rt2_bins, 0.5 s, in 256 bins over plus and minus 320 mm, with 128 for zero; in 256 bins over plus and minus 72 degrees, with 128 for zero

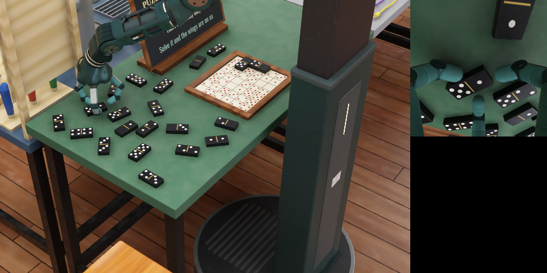R 434 287 7, -10 4 -99, -99 -14 9, 46, tips 0 -31 137, 27 16 137, -27 15 137. Base. Camera -736 1297 1168, 47 -60 -64, -79 -62 0

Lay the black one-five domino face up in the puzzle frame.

0 128 128 128 128 128 128 223 128 134 128 123 125 128 134 125 128 128 128 128
